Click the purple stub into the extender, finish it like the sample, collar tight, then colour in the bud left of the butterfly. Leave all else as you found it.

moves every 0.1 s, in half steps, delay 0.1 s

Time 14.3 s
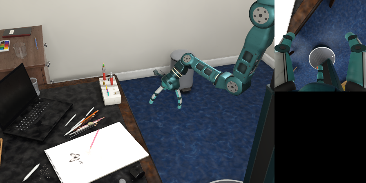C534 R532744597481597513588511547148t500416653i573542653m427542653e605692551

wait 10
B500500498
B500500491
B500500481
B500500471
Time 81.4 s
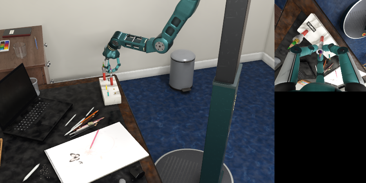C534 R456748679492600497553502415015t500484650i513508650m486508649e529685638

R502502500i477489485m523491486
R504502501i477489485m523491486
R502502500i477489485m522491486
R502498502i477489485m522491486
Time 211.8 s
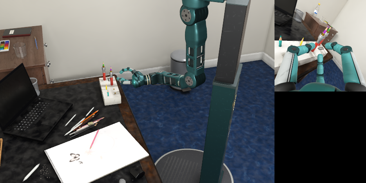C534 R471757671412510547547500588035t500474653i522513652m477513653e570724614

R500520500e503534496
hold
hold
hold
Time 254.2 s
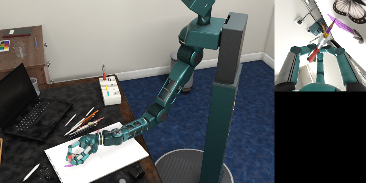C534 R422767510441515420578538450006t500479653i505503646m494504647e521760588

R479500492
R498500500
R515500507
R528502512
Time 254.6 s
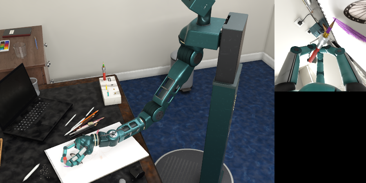C534 R418767508441515420578538450006t500479653i505503646m494504647e517756586

R536502515
R538500516
R536500513
R532502512
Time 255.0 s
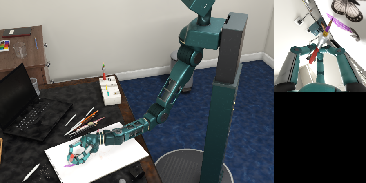C534 R425767511441516420578539450006t500479653i505503646m494504647e523763590

R525500509
R506500503
R485502495
R471502490
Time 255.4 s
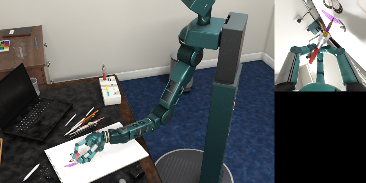C534 R429767513442516420578539450006t500479653i505503646m494504647e528766592

R467500490
R466498487
R468500488
R472500488
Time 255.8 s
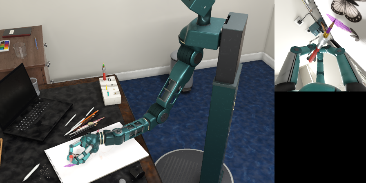C534 R423767510441516420578538450006t500479653i505503646m494504647e522761589

R479500492
R500500500
R518500510
R534500515
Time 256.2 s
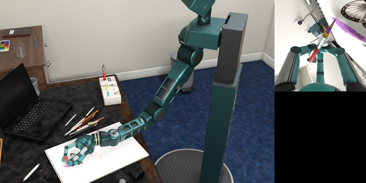C534 R419767509441515420578538450006t500479653i505503646m494504647e518758587

R540502516
R536502513
R528500512
R507500503
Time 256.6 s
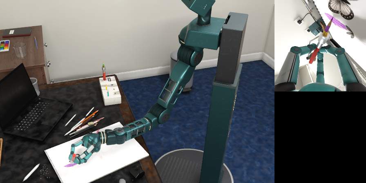C534 R426767512441516420578539450006t500479653i505503646m494504647e525764591

R485500495
R468500488
R464502487
R468500488
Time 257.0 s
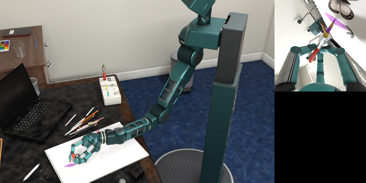C534 R426767512441515420578539450006t500479653i505503646m494504647e523763590

R475500491
R492500498
R511500506
R522500510
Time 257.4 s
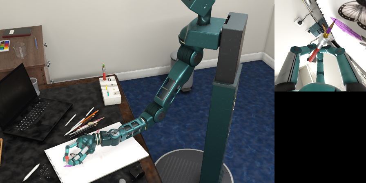C534 R420767509442515420578538450006t500479653i505503646m494504647e519759587

R526500511
R525500509
R519502506
R500502500
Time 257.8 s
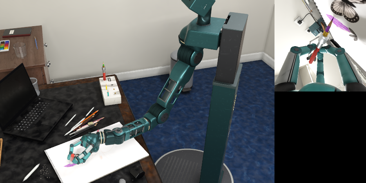C534 R425767512441516420578538450006t500479653i505503646m494504647e524763590

R481500492
R472500488
R472500488
R481496494
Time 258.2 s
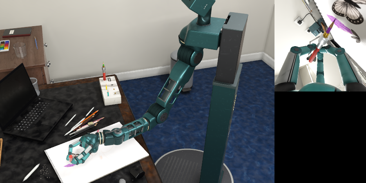C534 R422767511442516420578539450006t500479653i505503646m494504647e521761589

R492494498
hold
hold
hold
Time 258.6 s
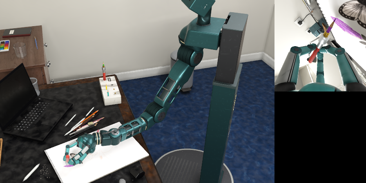C534 R420766510442516420578538450006t500479653i505503646m494504647e519759588

R500490502498502498500
R499482504495502493500
R498480508491506484500
R495482513487510475500
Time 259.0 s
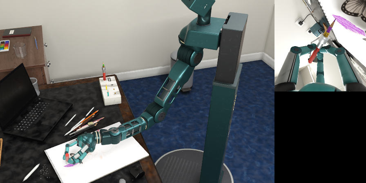C534 R420764510441516421578536449006t500479653i505503646m494504647e519759588

R493480517481514462500
R492476519475518452500
R494478521470520445500
R493482523467524439500
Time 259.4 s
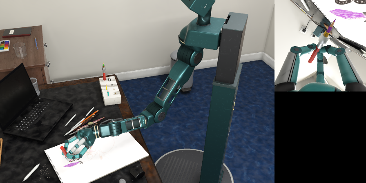C534 R418761513438520424579512439006t500479653i505503646m494504647e519759587

R491490525466526436500
R491502525465528438500
R489510526465532440500
R489512526463534440500
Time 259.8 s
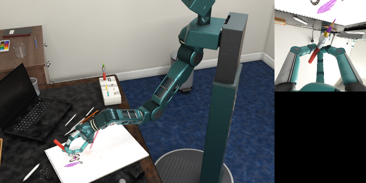C534 R416758519435530430556457429006t500479653i505503646m494504647e514753585

R489514526462536442500
R491512527464538444500
R491508527464538446500
R488506528461540448500
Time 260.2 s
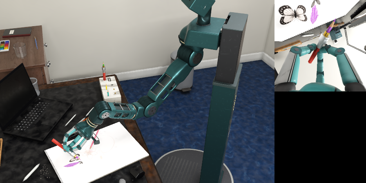C534 R414761524433539437517425436006t500479653i505503646m494504647e507746584

R488504528461542450500
R489502526461542450500
R489500526463544452500
R491498527462546454500
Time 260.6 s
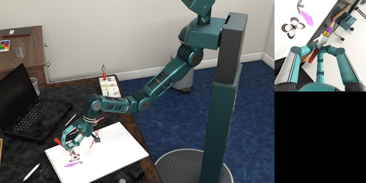C534 R412763531432549446462413468006t500479653i505503646m494504647e500740587

R491498525463544458500
R491498523468538465500
R495498513480524476500
R497498506492510490500
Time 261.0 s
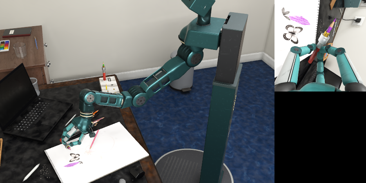C534 R410763536432557454435424504006t500479653i505503646m494504647e495735591

hold
hold
R509490528492508500500
R517480558485518501500
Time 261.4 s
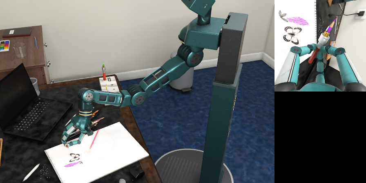C534 R409763537433559455430430514006t500479653i505503646m494504647e494734591

R524472584479528502500
R530464596475532503500
R533462604473536503500
R532462608473538503500
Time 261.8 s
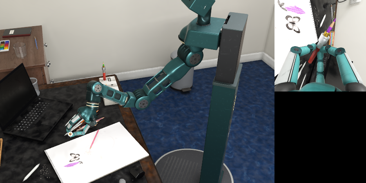C534 R414757554424552461435433537006t500479653i505503646m494504647e501749601

R533462610473538503500
R533462610471538502500
R533462610471538502500
R533464612471538502500
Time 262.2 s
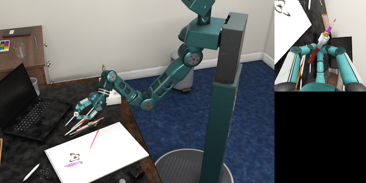C534 R420749575415545472449441562006t500479653i505503646m494504647e509759613

R533468612473538505500
R533472614473538503500
R533474614473538503500
R533478614473538503500
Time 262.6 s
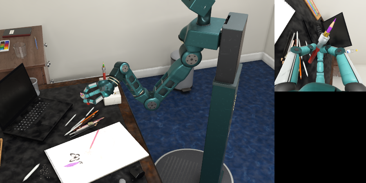C534 R429741603408538490474458587006t500479653i505503646m494504647e516765623

R533484614473538503500
R533486614475536503500
R533488614475534503500
R532494616475534501500
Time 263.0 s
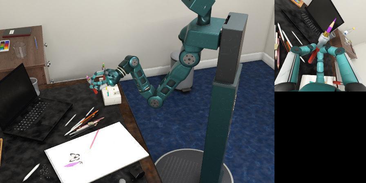C534 R436737628407536509500477597006t500479653i505503646m494504647e523769632

R532496616475536501500
R533498614477534504500
R533500612477534504500
R531500610477532502500
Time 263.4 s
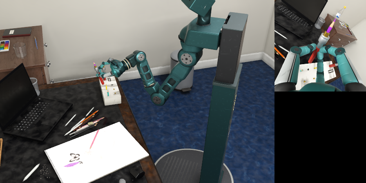C534 R443736654411538525525496597006t500479653i505503646m494504647e529770641

R527500599479528502500
R524500586483526503500
R521510569487522502500
R516520554490516500500
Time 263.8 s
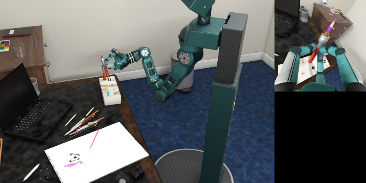C534 R450737676417542537545512589006t500479653i505503646m494504647e533770647

R510540534492510500500
R505552517
R501552504500502500500
R500542500
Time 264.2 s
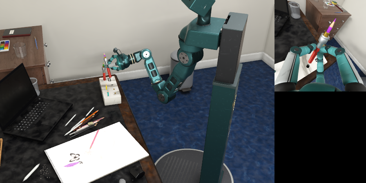C534 R452744685420544541552517584006t500479653i505503646m494504647e539772646

R500524498500502500500
hold
hold
hold
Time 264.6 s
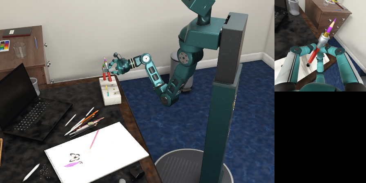C534 R453750685420544542553517583006t500479653i505503646m494504647e542774642

R505508495
R510516490500498500500
R510518490
R507516493
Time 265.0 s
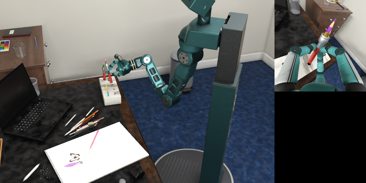C534 R454752683420544541552517584006t500479653i505503646m494504647e543775641

R503514496
R500512500
R498508502
R497504504
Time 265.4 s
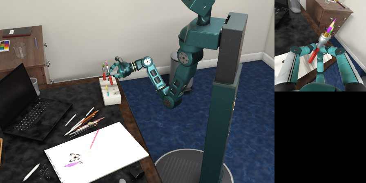C534 R454755683420544541552517584006t500479653i505503646m494504647e546776639

R498502502502500500500
R500502500504500503500
R505502497509500508500
R508502491514500513500
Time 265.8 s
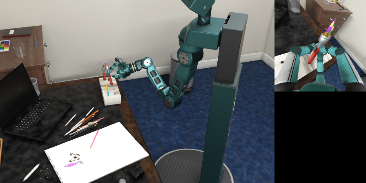C534 R454756683419541542552516584006t500479653i505503646m494504647e546776638

R511504488517500516500
R513506486517500518500
R513506486517500518500
R511506488515500515500
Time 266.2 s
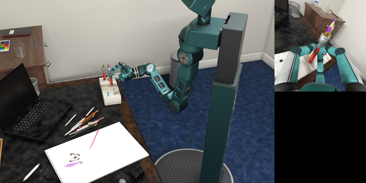C534 R456756681415526546550512586006t500479653i505503646m494504647e553778631

R505504493511500508500
hold
R500500500
hold
hold
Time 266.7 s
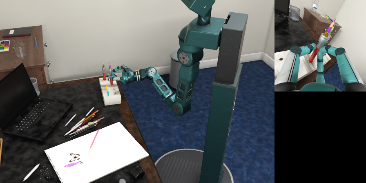C534 R457757679414519548550509586006t500479653i505503646m494504647e558779627

R503504496
R505510495
R503516496
R502518498
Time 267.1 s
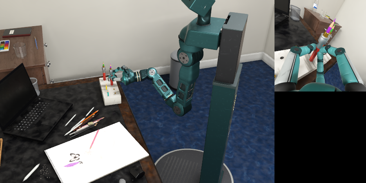C534 R458758679414519548550509586006t500479653i505503646m494504647e559779626

R500516498
R500514498
R500510500
R500506500498498500500
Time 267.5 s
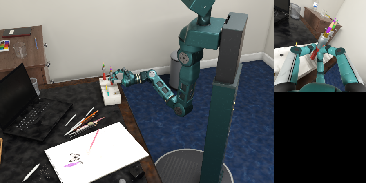C534 R458762679414519548550509586006t500479653i505503646m494504647e560779625

hold
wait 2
Rt500523488i488493492m513492491
Rt500512494i500500499m502499498
Rt500499498i513507504m488507504
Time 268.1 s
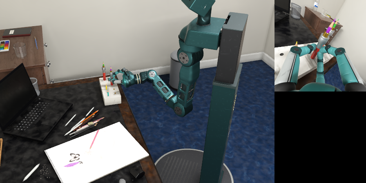C534 R458762679414519547549509587006t500479653i505503646m494504647e560779625

Rt500494500i517510506m484509506
Rt500494500i519511507m482510506
Ri512507504m486508504
Rt500498500i504502501m495503501
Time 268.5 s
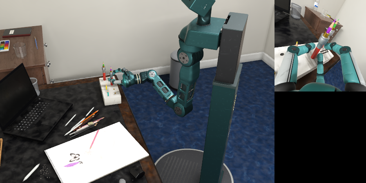C534 R458762679414519547549509587034t500474653i522513653m478513653e560779625

Rm500500499
R507500495t500501500i498499499
R520496490m501499500
R532488484
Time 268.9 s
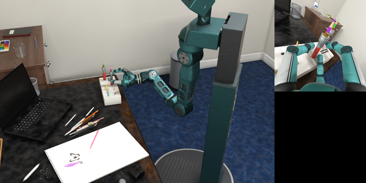C534 R459762678414519547549509587037t500473653i524514653m476514652e560779625

R541482479
R539474479t500494500i505503500m495503500
R530462483t500493500i506504500m494503500
R518452489
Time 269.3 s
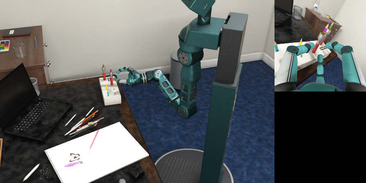C534 R467757674414519547549509587041t500471653i525514652m475515653e565779620

R507444495
R502442500t500499500
R500444502
R500458500
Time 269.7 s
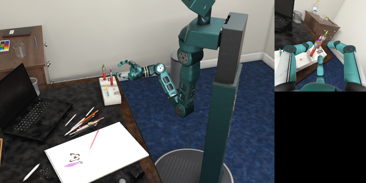C534 R469745673414519547549509587050t500467653i529517652m471517653e562779624

hold
hold
hold
hold
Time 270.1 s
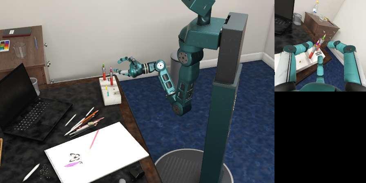C534 R469741673414519547549509587050t500467653i529517652m471517653e558779627

hold
hold
hold
hold
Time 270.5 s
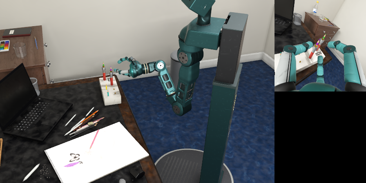C534 R469741673414519547549509587050t500467653i529517652m471517653e558779627

hold
hold
hold
hold
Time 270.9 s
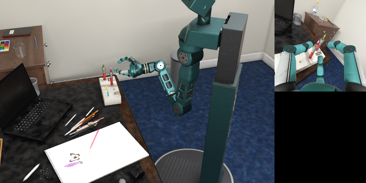C534 R469741673414519547549509587050t500467653i529517652m471517653e558779627

done
